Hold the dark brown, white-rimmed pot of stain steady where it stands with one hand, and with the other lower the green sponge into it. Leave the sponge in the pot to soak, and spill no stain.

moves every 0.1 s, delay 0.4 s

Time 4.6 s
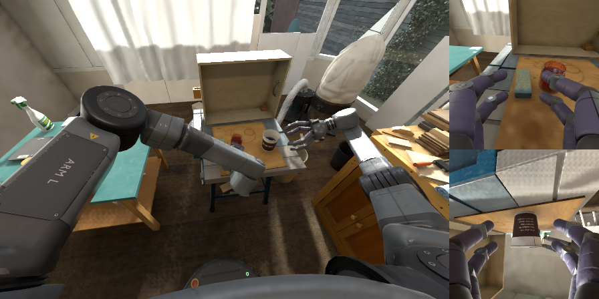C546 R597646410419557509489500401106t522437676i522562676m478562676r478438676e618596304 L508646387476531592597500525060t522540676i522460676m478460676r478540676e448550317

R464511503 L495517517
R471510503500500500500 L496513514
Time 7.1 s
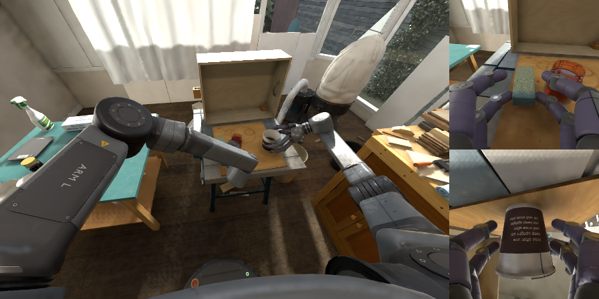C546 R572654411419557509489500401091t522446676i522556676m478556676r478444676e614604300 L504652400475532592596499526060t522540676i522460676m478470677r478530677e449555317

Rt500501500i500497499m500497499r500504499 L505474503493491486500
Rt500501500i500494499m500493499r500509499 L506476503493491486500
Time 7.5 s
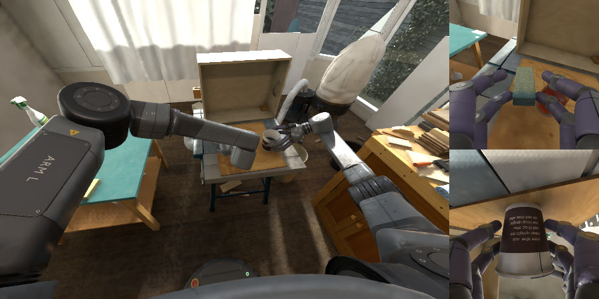C546 R572654411419557509489500401075t522451676i522545676m478547676r478452676e614604301 L505640400472544586592485537060t522540676i522460676m478470677r478530677e441548316

Ri500494499 L508480503493491486500
Ri500495499 L509482503493491486500
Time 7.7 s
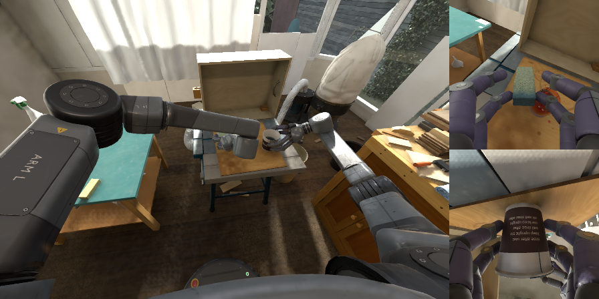C546 R572654411419557509489500401069t522456676i522544676m478548676r478451676e614604301 L506633401471553580585476547060t522540676i522460676m478470677r478530677e438546316

L510483503493491485500
L511484503493490485500
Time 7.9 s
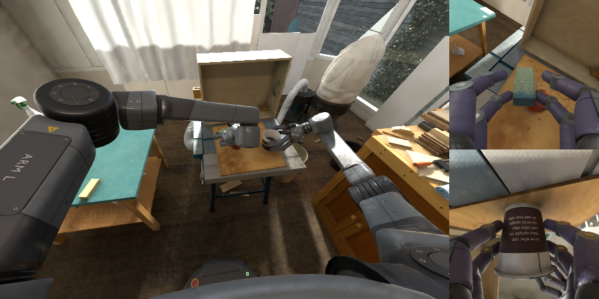C546 R572654411419558509489500401069t522455676i522543676m478546676r478452676e614604301 L507630401471558576580471552060t522540676i522460676m478470677r478530677e436546316

L512486502493490485500
L514487502493491486500
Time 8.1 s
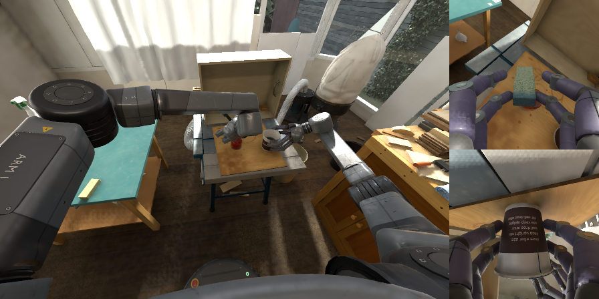C546 R572654411419558509489500401068t522455676i522542676m478545676r478452676e614604301 L509625402473567569570465562060t522540676i522460676m478470677r478530677e435546315

L514488503493491486500
L515490503493491485500
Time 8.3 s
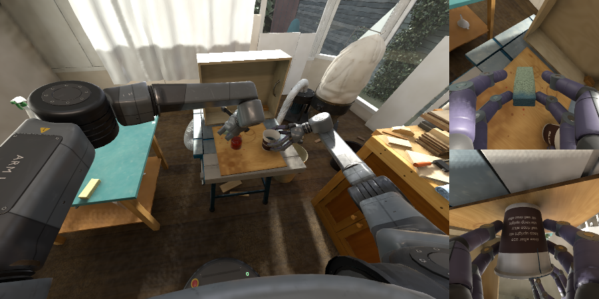C546 R572654411419558509489500401068t522455675i522542676m478545676r478452676e614604301 L512621402477574563561461568060t522540676i522460676m478470677r478530677e434547315

L515490502493491485500
L516491502493491486500
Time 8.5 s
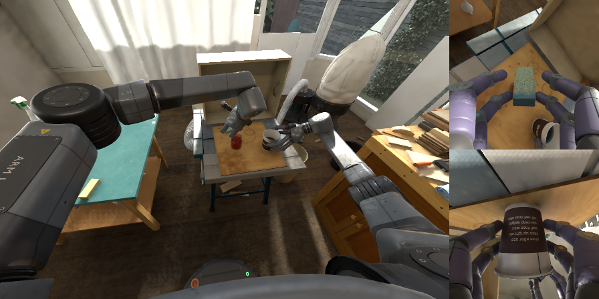C546 R572654411419558509489500401068t522455675i522542676m478545676r478452676e614604301 L515618403481579558551458575060t522540676i522460676m478470677r478530677e435548316

L517493502493491486500
L518494502494490485500
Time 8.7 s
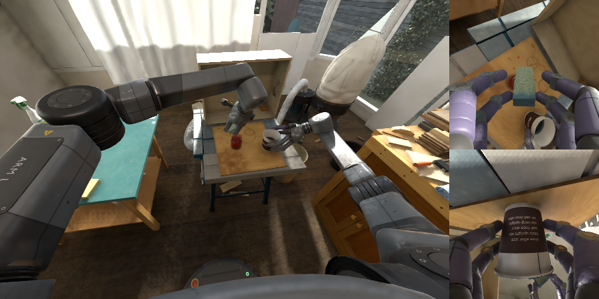C546 R572654411419558509489500401068t522455675i522542676m478545676r478452676e614604301 L518616403485584552541458581060t522540676i522460676m478470677r478530677e436549316

L518495502494490485500
L519496502493491485500
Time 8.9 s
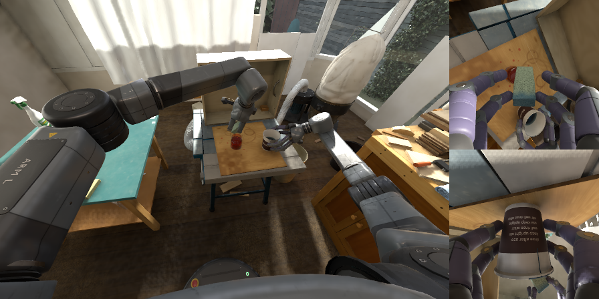C546 R572654411419558509489500401068t522455675i522542676m478545676r478452676e614604301 L522614403492588546530458586060t522540676i522460676m478470677r478530677e437551316

L520497502493491485500
L521498502493491485500
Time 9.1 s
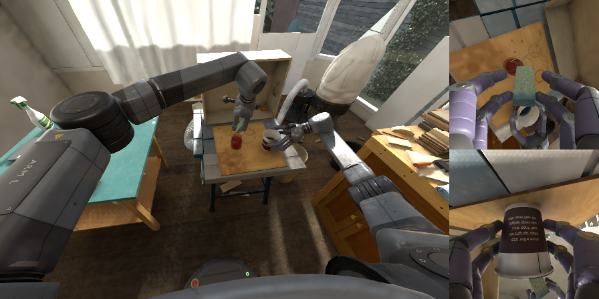C546 R572654411419558509489500401068t522455675i522542676m478545676r478452676e614604301 L526612404498591541520460590060t522540676i522460676m478470677r478530677e440552316

L522499502493491485500
L522500502493490485500
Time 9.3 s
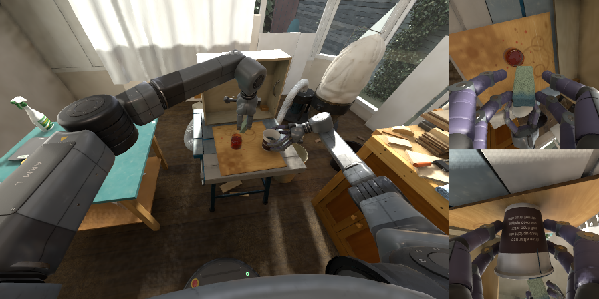C546 R572654411419558509489500401068t522455675i522542676m478545676r478452676e614604301 L530611404505593537508463593060t522540676i522460676m478470677r478530677e441554317

L522501502494490486500
L523502501494491486500
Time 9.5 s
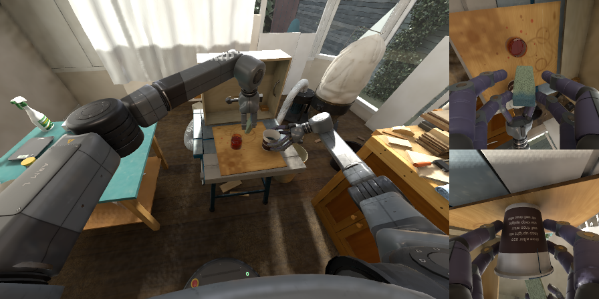C546 R572654411419558509489500401068t522455675i522542676m478545676r478452676e614604301 L534611405513594532498468595060t522540676i522460676m478470677r478530677e443556317

L523502501494491485500
L522503501494491486500
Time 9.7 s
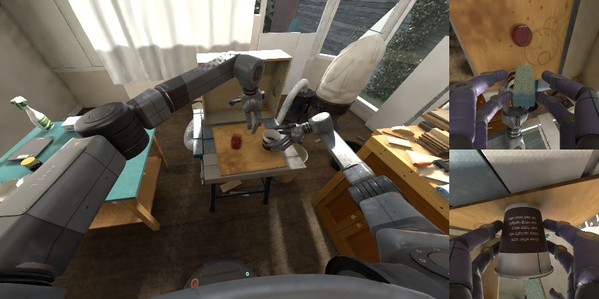C546 R572654411419558509489500401068t522455675i522542676m478545676r478452676e614604301 L538610405520594529490472596060t522540676i522460676m478470677r478530677e446559317

L519503502495493488500
L514503501496495491500
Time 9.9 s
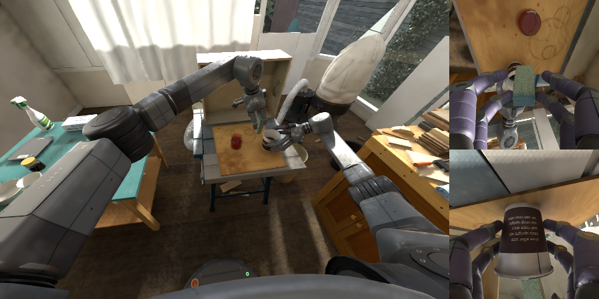C546 R572654411419558509489500401068t522455675i522542676m478545676r478452676e614604301 L544610405528593526480479596060t522540676i522460676m478470677r478530677e448561317

L510502500497496494500
hold
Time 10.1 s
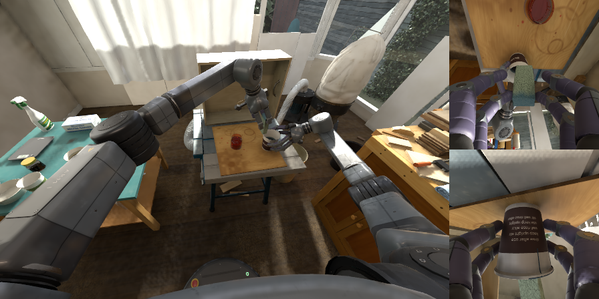C546 R572654411419558509489500401068t522455675i522542676m478545676r478452676e614604301 L550611406538590523469488595060t522540676i522460676m478470677r478530677e450564317

L501499500
L500499500
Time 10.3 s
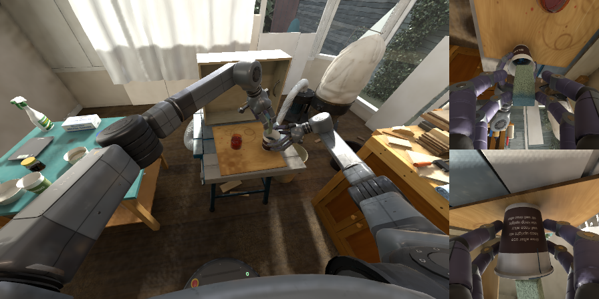C546 R572654411419558509489500401068t522455675i522542676m478545676r478452676e614604301 L555612406545587522463495593060t522540676i522460676m478470677r478530677e452566316

hold
L500501500
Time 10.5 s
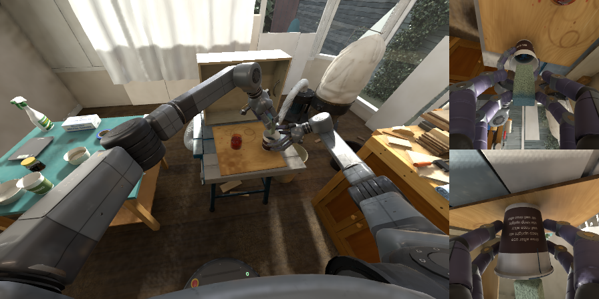C546 R572654411419558509489500401068t522455675i522542676m478545676r478452676e614604301 L557612406548585521460500592060t522540676i522460676m478470677r478530677e453568316

L501509500
L502519500
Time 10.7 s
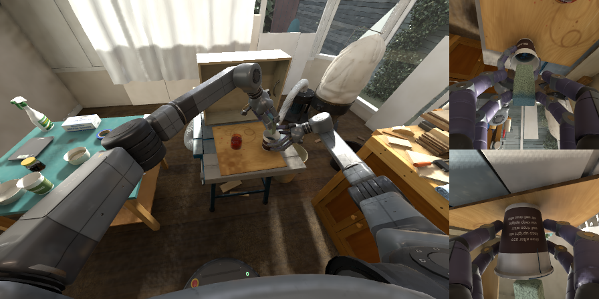C546 R572654411419558509489500401068t522455675i522542676m478545676r478452676e614604301 L558612406548585521460500592060t522540676i522460676m478470677r478530677e453568316

L502529501500500499500
L502534502
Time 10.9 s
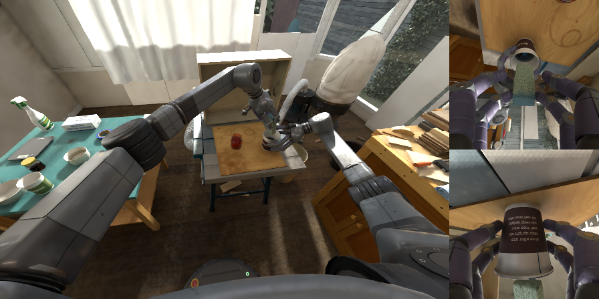C546 R572654411419558509489500401068t522455675i522542676m478545676r478452676e614604301 L558612406548585521460500592060t522540676i522460676m478470677r478530677e453568316

L503533502
L503529500
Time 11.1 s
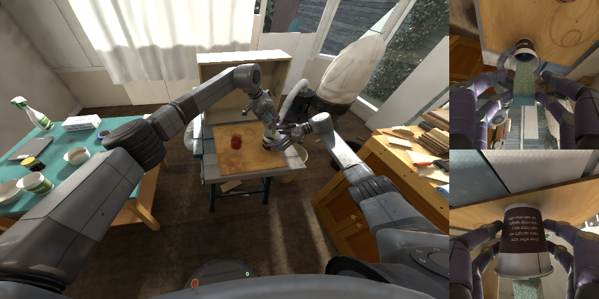C546 R572654411419558509489500401068t522455675i522542676m478545676r478452676e614604301 L558613406548585521460500592060t522540676i522460676m478470677r478530677e453568316

L502524500
Rt500504500i500492499m500492499r500511499 L502519501
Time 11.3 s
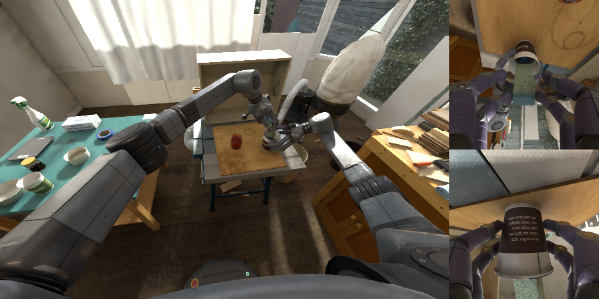C546 R572654411419558509489500401068t522455675i522542676m478545676r478452676e614604301 L559618406548585521460500592060t522540676i522460676m478470677r478530677e454571316

L501514501
L501512500
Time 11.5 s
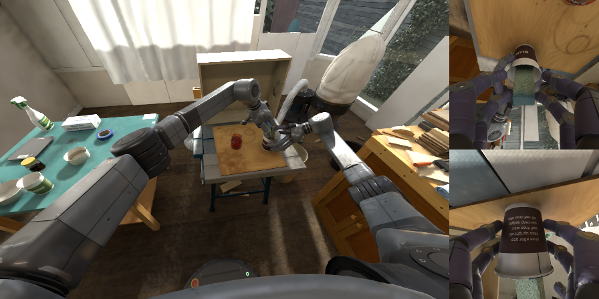C546 R572654411419558509489500401068t522455675i522542676m478545676r478452676e614604300 L559627407549585521460500592060t522540676i522460676m478470677r478530677e456574315

L500509500
Rr500511499 L500506500
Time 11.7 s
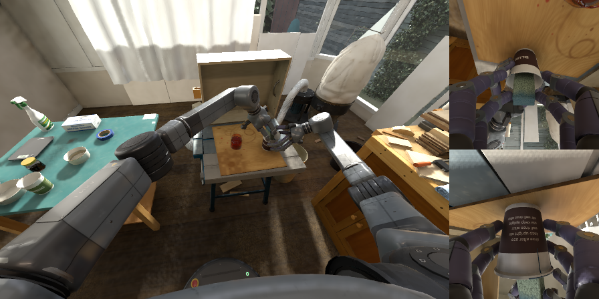C546 R572654411419558509489500401068t522455675i522542676m478545676r478452676e614604301 L560633407549585521460500592060t522540676i522460676m478470677r478530677e457577314

Rt500504500 L500503500
hold
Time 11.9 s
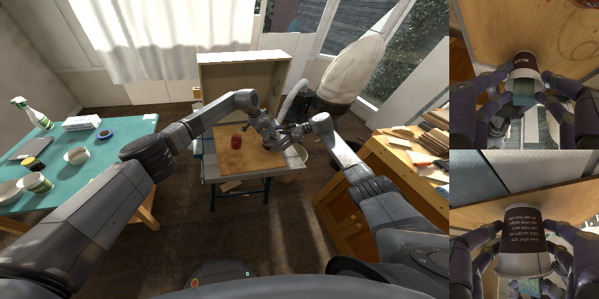C546 R572654411419558509489500401068t522455676i522542676m478545676r478452676e614604301 L560636407549585521460500592060t522540676i522460676m478470677r478530677e458578314

hold
Lm500489499r500511499
